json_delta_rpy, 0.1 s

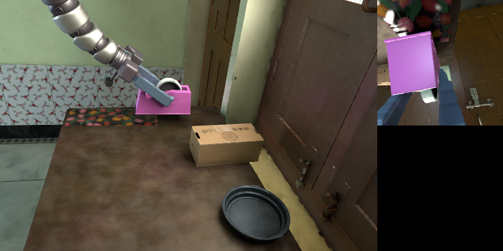R 745 225 91, 80 -20 -57, 24 97 -1, 66. Camera 423 -595 516, 39 75 -53, 91 -40 10

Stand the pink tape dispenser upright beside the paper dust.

{"arm": {"position": {"x": -18.5, "y": -12.1, "z": 0.4}, "rotation": {"roll": 0.0, "pitch": 0.2, "yaw": -1.4}, "grip": 0.49}}
